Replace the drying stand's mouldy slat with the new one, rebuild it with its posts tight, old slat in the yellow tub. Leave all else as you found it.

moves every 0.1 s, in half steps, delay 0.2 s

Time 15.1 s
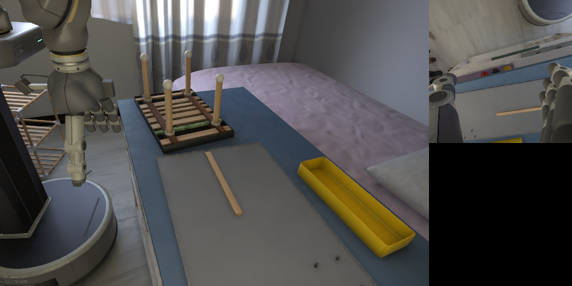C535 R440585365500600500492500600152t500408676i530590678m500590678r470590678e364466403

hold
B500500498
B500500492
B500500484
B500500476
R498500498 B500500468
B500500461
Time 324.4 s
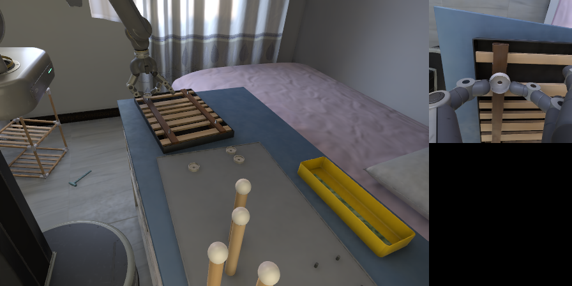C535 R433628526504600503589495546030t500471658i530611667m500525660r470612667e398481473

R500508500
R500510500
R500510500
R500510500
R500508500
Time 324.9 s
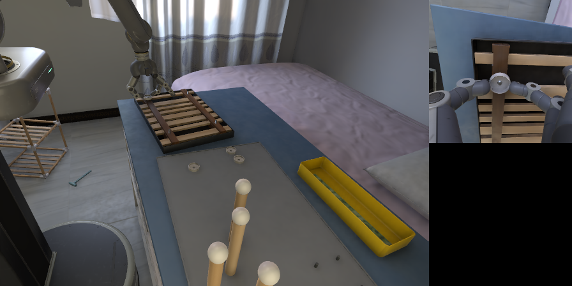C535 R433630526504600503589495546030t500471658i530611667m500525660r470612667e399482474

hold
hold
hold
Rt500501500m500498499
R500498500500498500500t500501500m500499500
Rt500498500m500502500
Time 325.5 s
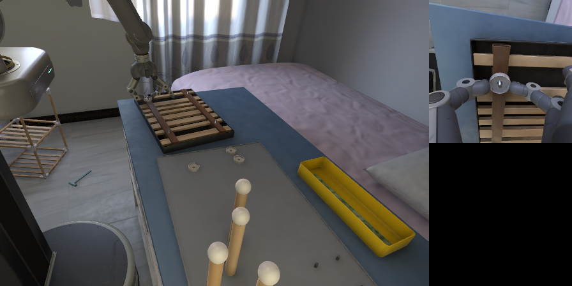C535 R433633526504600503589495546030t500471658i530611667m500525660r470612667e399484475

Rt500497500m500503500
Rt500494500i500502499m500506500r500502499
Ri500508495m500506500r500507495
Rt500497500i500509493r500509493
Ri500509493r500509493
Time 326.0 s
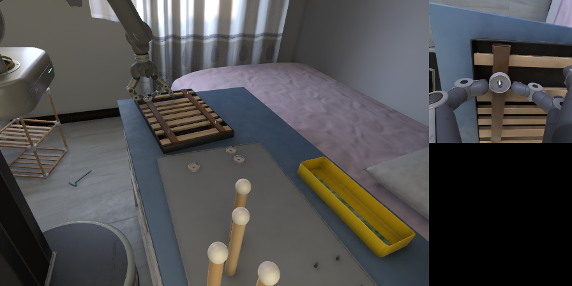C535 R433632526504600503588495546036t500469658i530611667m500528660r470612667e399483474

Ri500507495r500506495
R500492498r500504497
R502478498i500502498r500502498
R510462490
R522450478498502500500r500502498
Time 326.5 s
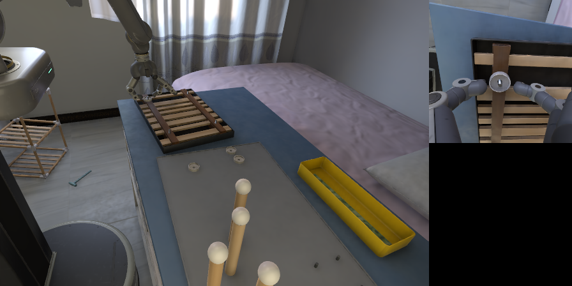C535 R433631526504600503588495546043t500466658i530624658m500532660r470624658e399483474

R547460461
R569484440500504500500r500504496
R588502424
R596504418500504500500
R598506416500506500500r500504496
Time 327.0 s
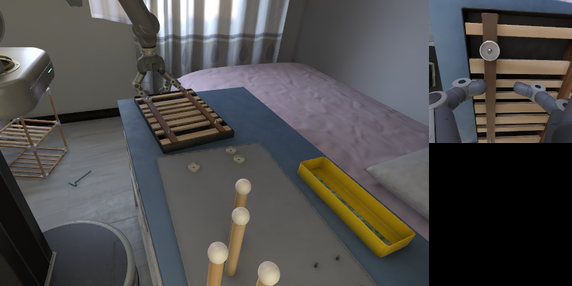C535 R445623515505600502589495544043t500466658i530624657m500532660r470622659e404475467

R598508414
R600508414500504500500
R598506414500506500500
R598506416
R598508416500504500500
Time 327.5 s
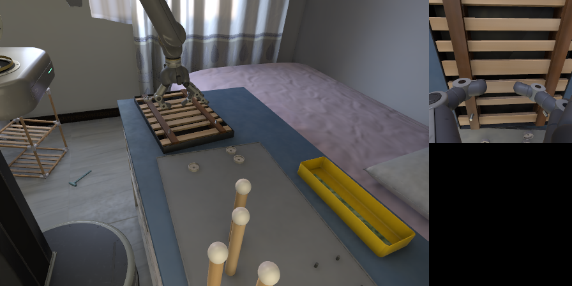C535 R473625492505600502591495541043t500466658i530624657m500532660r470622660e423475456

R598508414500506500500
R598506414e553520457
R596506416500504500500e551524459
R598506416500506498500e553528453
R598508416500506498500e551532449
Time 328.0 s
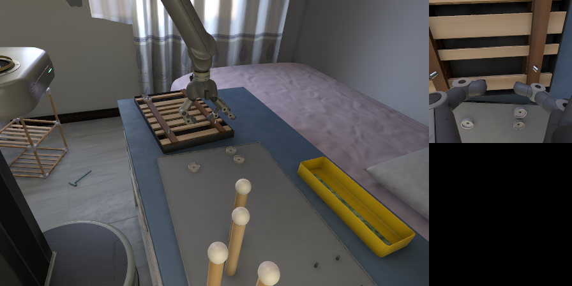C535 R500627468504600502593495537043t500466658i530624657m500532660r470622660e440479443

R594508418e549536449
R578518432500504500500e543540459
R557536451e537546473
R533544473e526544487
R512538490e514532498
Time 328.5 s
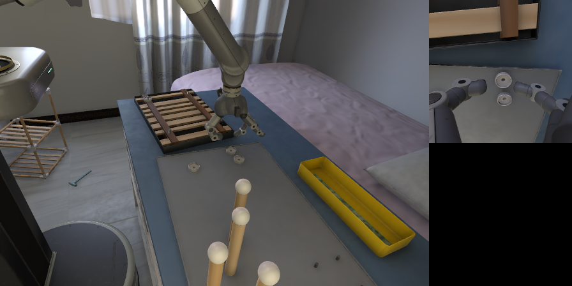C535 R524630447504600502594496533043t500466658i530624657m500532660r470622660e454489430

R502524498e506516500
Re502504500
R500502500
hold
Rt500502500m500499500r500503497
